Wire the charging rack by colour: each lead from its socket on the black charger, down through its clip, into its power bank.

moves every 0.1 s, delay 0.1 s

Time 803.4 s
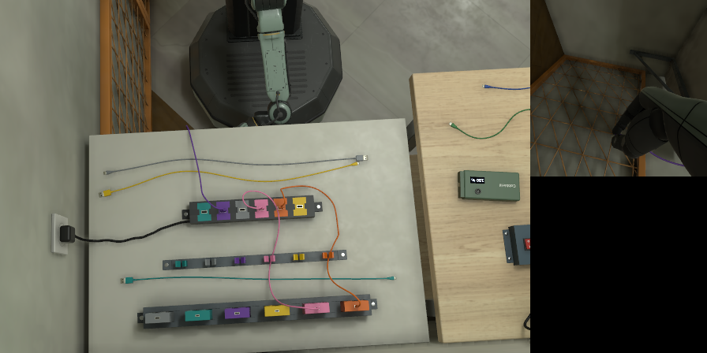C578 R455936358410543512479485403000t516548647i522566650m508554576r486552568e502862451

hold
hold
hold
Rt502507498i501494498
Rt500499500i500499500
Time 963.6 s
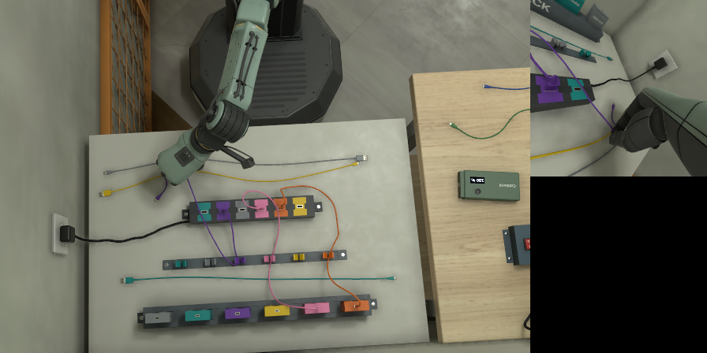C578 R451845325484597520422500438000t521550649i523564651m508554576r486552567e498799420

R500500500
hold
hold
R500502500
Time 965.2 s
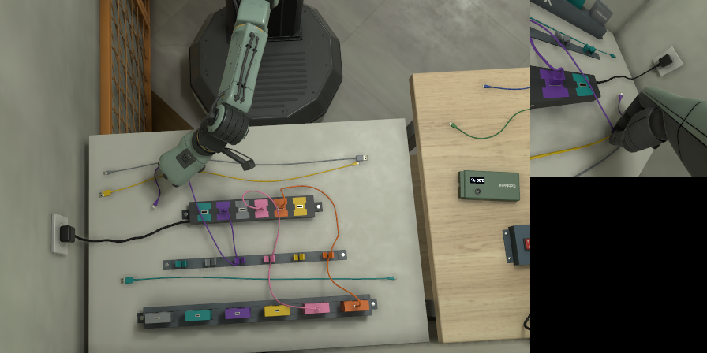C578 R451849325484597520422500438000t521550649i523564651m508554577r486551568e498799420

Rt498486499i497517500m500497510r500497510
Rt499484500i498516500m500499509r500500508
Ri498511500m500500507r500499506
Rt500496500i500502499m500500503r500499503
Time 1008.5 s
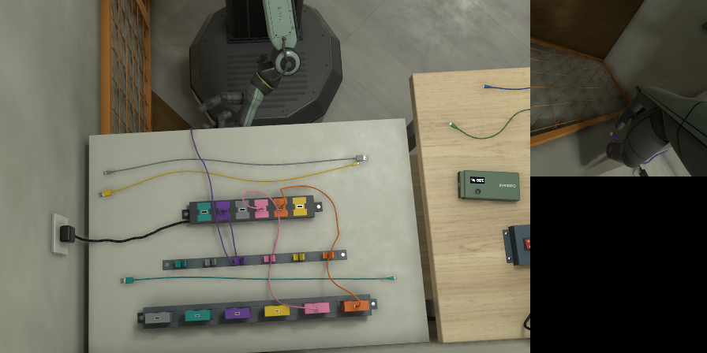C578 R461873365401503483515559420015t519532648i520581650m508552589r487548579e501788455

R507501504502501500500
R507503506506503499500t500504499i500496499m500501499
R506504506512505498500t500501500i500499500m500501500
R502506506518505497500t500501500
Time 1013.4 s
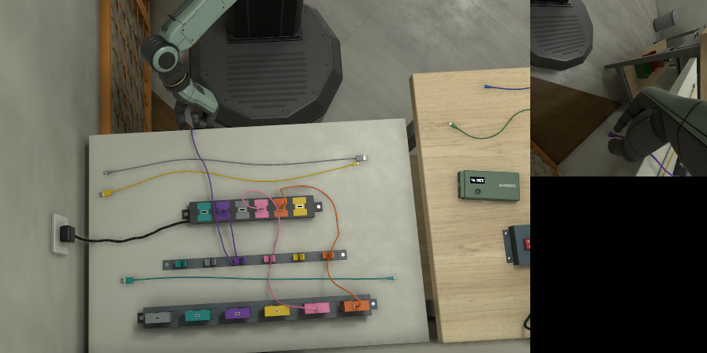C578 R452870358473576441591540511003t520540648i521572650m508552589r487548580e499788442

Rt500504500i501496500
Ri501496500
Rt500504500i501496500
Rt500504500i500496500
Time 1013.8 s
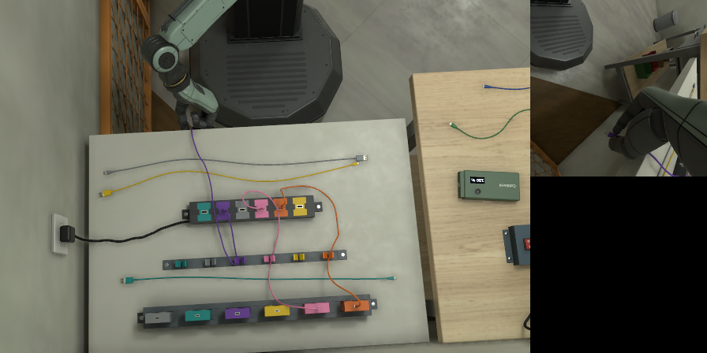C578 R452870358473576441591540511000t520544649i522568650m508552589r487548580e499788442

Rt500504500i500496500
Rt500502499i500498499
Rt500508497i501492497m500500498r500500498
Rt501513496i502487496m500500496r500500496
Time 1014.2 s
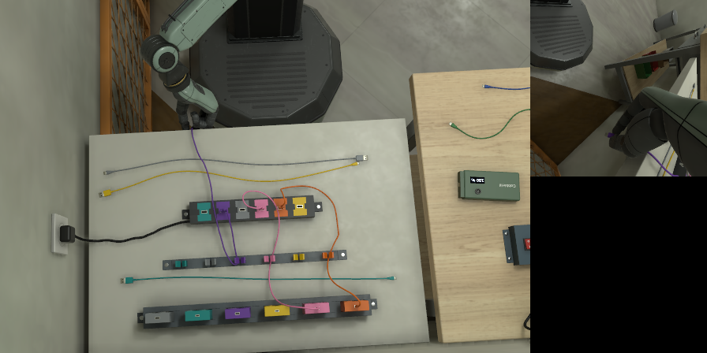C578 R452870358473576441591540511000t519545648i522566650m508552589r487548579e499788442

Rt501514496i502487496
Ri502487496m500500496r500500496
Ri502487495m500500496r500500497
Rm500500496r500500497
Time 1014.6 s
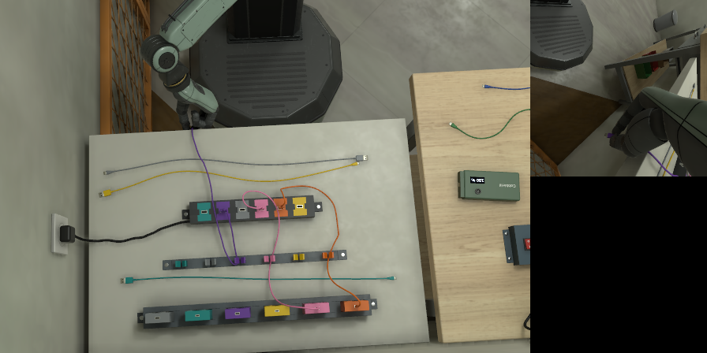C578 R452870358473576441591540511000t519547649i522565650m508553584r487548574e499788442

Rt502514495m500500496r500501497
Ri503486495m500500496r500501497
Rr500501497
Rm500500497r500501497
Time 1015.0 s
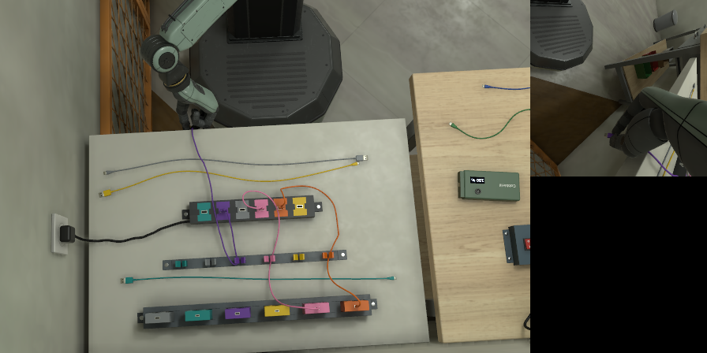C578 R452870358473576441591540511000t519547648i523565650m508553579r487549571e499788442

hold
Rm500501498r500501498
hold
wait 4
R500498501
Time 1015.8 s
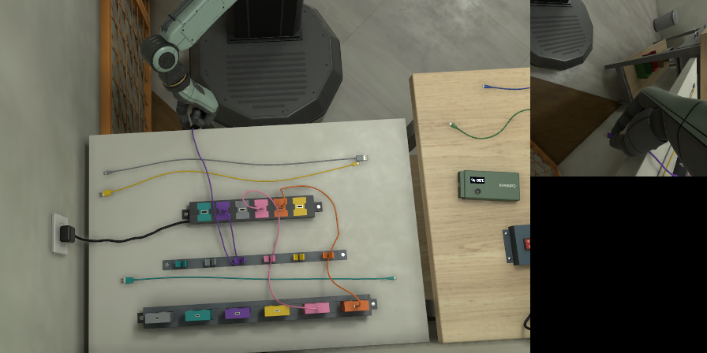C578 R452870358473576441591540511000t519547648i524565650m508554576r487551568e499788442

R501496502
R501492504500501499500
R501489505501502497500
R502485505503505493500
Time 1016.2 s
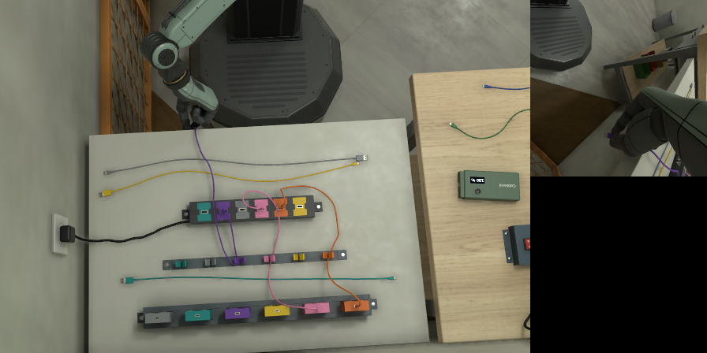C578 R453866360475578443593537509000t519547648i524565650m508554576r487551568e500788444

R503481504506509489500
R502479502508512485500
R502477501508513482500
R502474498508513483500
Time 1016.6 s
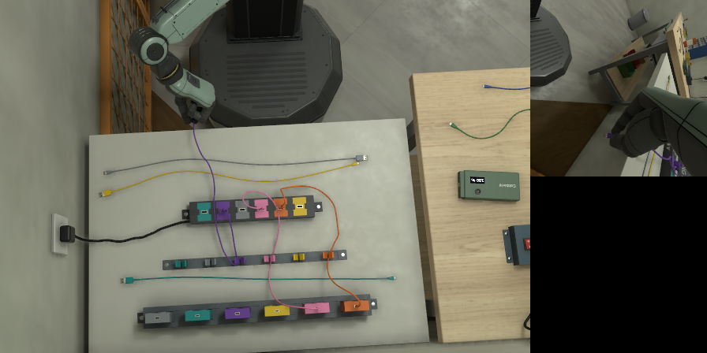C578 R454857361485589456599514494000t519547648i524565650m508554576r487551568e497788441

R502470495507511485500
R503465491506508487500
R504461486504506489500
R506459481502504491500
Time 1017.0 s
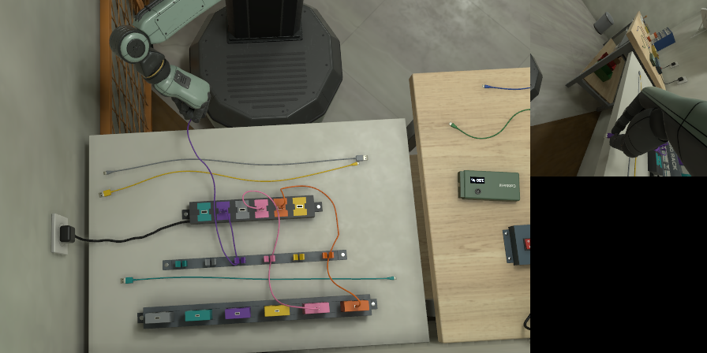C578 R456841357497593464598497482000t519547648i524565650m508554576r487551568e491787436

R508457476499502493500
R510456473496501494500
R512456471494500495500
R513457469493499496500
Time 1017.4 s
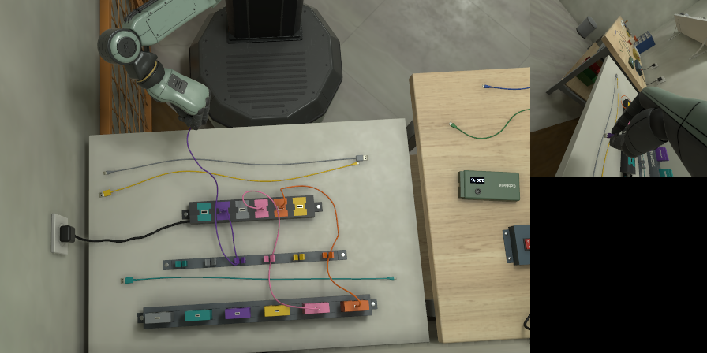C578 R461821344504591459598488482000t519547648i524565650m508554576r487551568e487786430

R513457469492499496500
R514457468492498497500
R516458468491497498500
R517459468491497498500
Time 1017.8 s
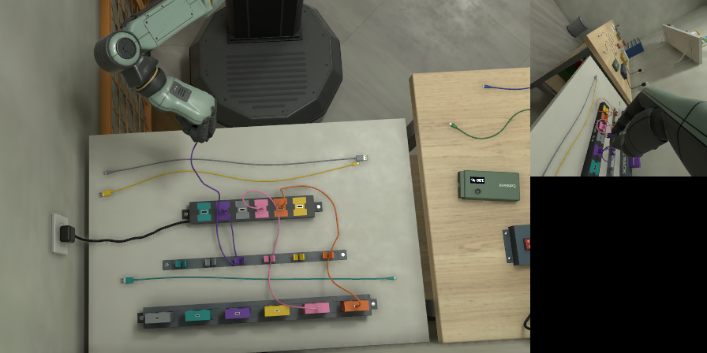C578 R468802330508586449598483487000t519547648i524565650m508554576r487551568e484784423

R517460468491497499500
R517462468490496499500
R516465471491496499500
R511474478493498500500
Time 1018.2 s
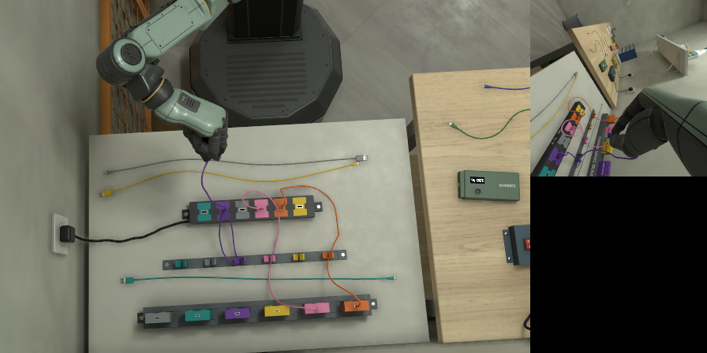C578 R475787317511579440598481493000t519547648i524565650m508554576r487551568e481781414

R507483486495499500500
R504491494
hold
hold
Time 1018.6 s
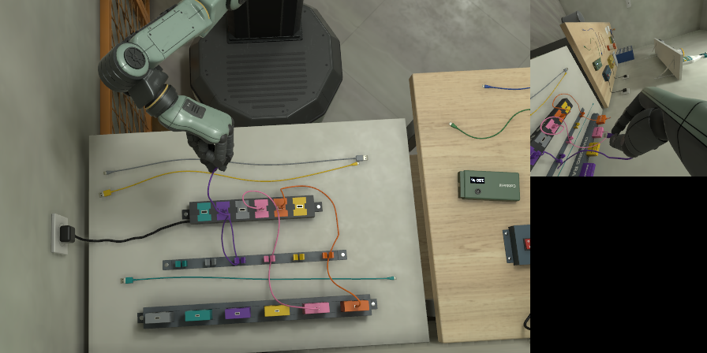C578 R477782313512577437598481495000t519547648i524565650m508554576r487551568e480780411

hold
hold
R501498498498500499500
R503495495497501499500
R505493493496501499500
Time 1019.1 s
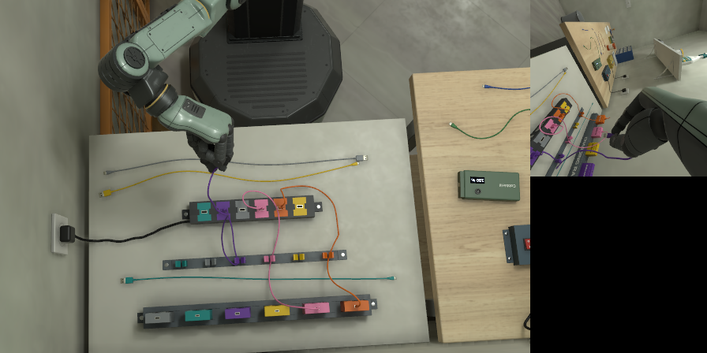C578 R477781313512575435598480495000t519547648i524565650m508554576r487551568e480780412

R506491492494502499500
R505492493495502499500
R504494495496501499500
hold
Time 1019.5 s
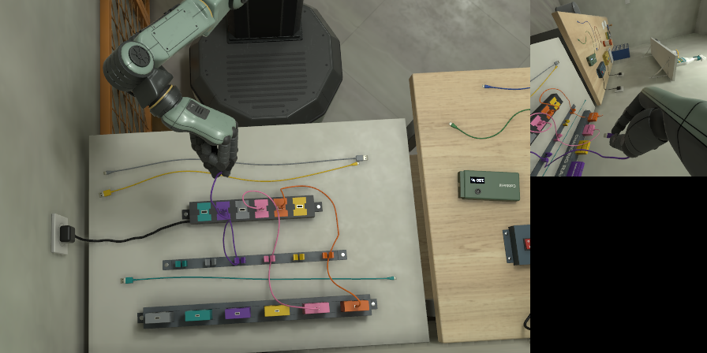C578 R479778309512571430597478494000t519547648i524565650m508554576r487551568e482780412

hold
hold
B503500500
B512500500
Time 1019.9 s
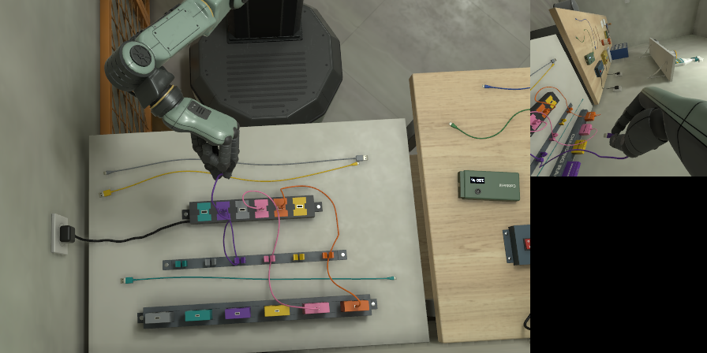C578 R479777309512569429597478494000t519547648i524565650m508554576r487551568e482780412

B525500500
B537500500
B546500500
R500502495 B551500500
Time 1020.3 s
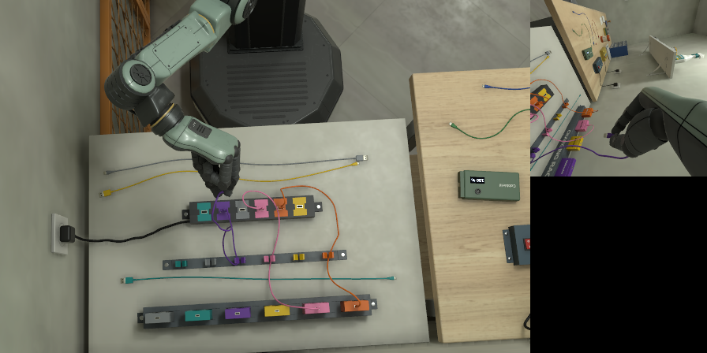C578 R480777290512569429597478494000t519547648i524565650m508554576r487551568e483780397

B552500499
B549500499
B543500500
B534500500
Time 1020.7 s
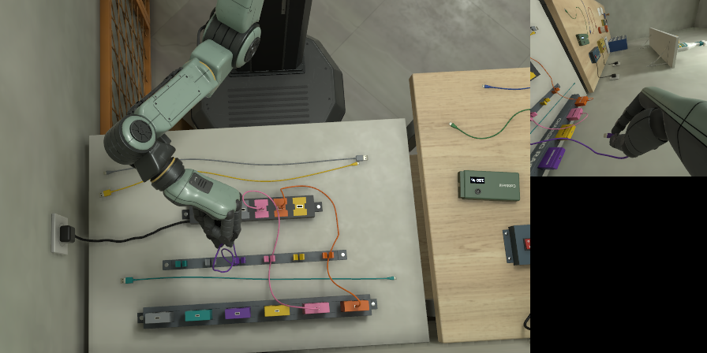C578 R481777271512570429597478494000t519547648i524565650m508554576r487551568e483780375

B523500500
B510500500
hold
hold
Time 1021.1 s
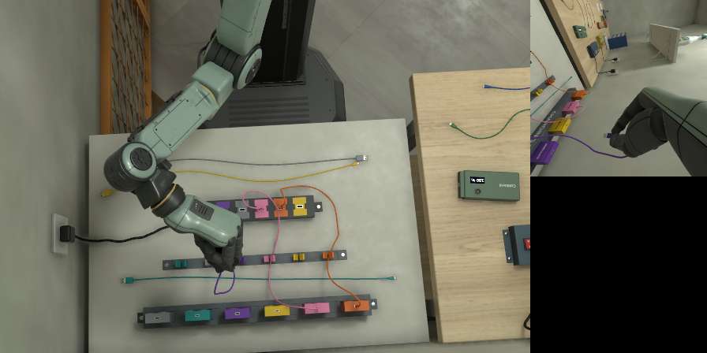C578 R481777265512570429597478494000t519547648i524565650m508554576r487551568e484780369

B501500500
R501500497
R506500493499500500500
R511497492498500500500
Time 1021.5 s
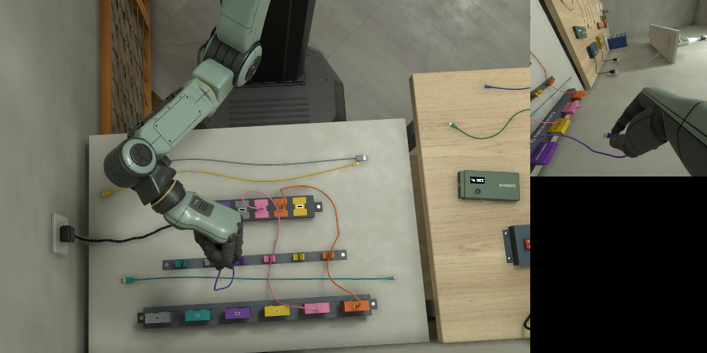C578 R482777264512569429597478494000t519547648i524565650m508554576r487551568e484780369

R519492490496500500500
R526490485495500500500
R529494479494500500500
R528499476494500500500
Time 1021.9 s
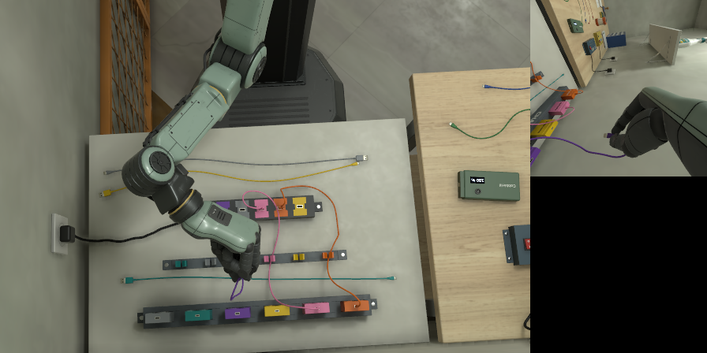C578 R493773257512564424597477496000t519547648i524565650m508554576r487551568e488780367

R524507476495500500500
R519514479495500500500
R513521485
R508527490498500499500
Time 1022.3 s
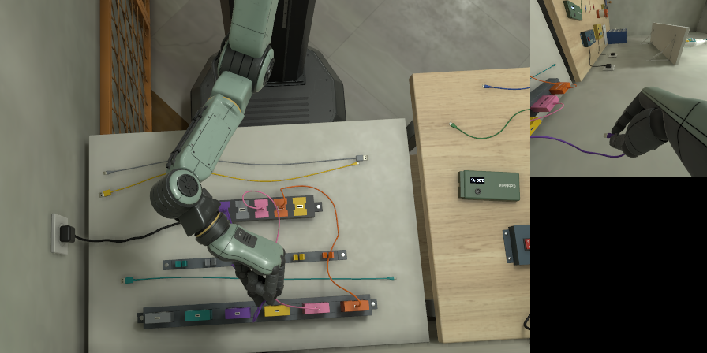C578 R502780247512559420597477497000t519547648i524565650m508554576r487551568e491780365

R504529493
R502528495
R501520497
R500512499
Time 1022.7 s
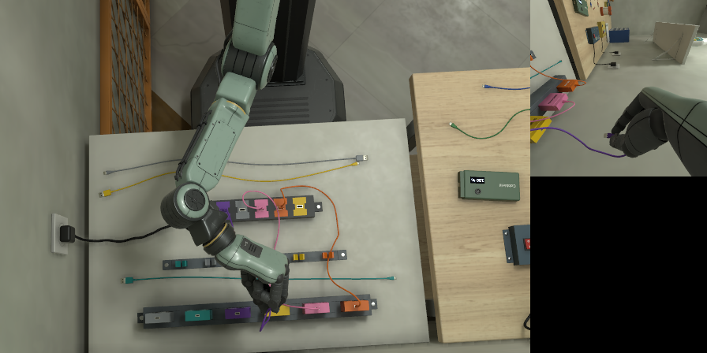C578 R503791245512559420597477498000t519547648i524565650m508554576r487551568e492781367

R500506500
R500502500
hold
hold
R498502500
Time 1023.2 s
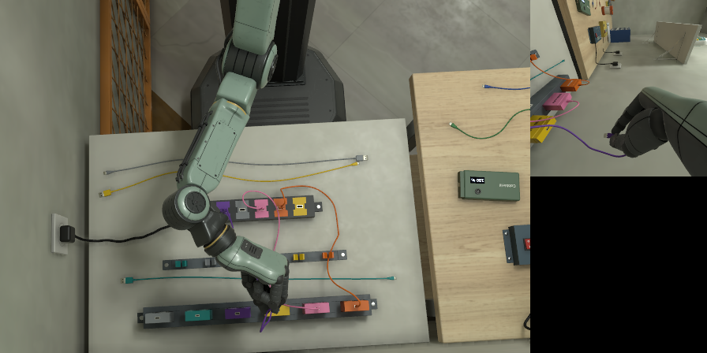C578 R503792245512559420597477498000t519547648i524565650m508554576r487551568e492781367

R496505499
R493510498
R490514498
R490517498
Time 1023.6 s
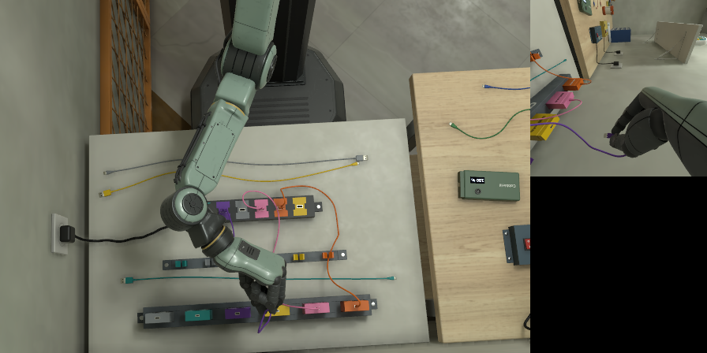C578 R500796244512559420597477498000t519547648i524565650m508554576r487551568e491781367

R493519498
R496520498
R497521499
R497521499
